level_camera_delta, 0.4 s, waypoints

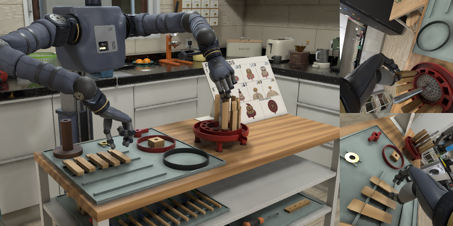R -164 433 1181, 8 99 -11, 81 0 59, 30, tips 15 24 124, 24 69 125, 6 69 125, -9 40 66, -21 39 60. L 189 304 1303, 34 94 10, -9 -7 99, 3, tips 15 -39 125, 21 -58 123, 4 -57 121, -10 -40 66, -21 -39 59. Base. Camera 499, 0 27 96, 100 0 0

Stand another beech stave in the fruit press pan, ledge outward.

R501502500500500500499t500500500i500500500l500500500 L501501500500502500497t500487495i500505498m500505498r500500500l500500500 B500500500
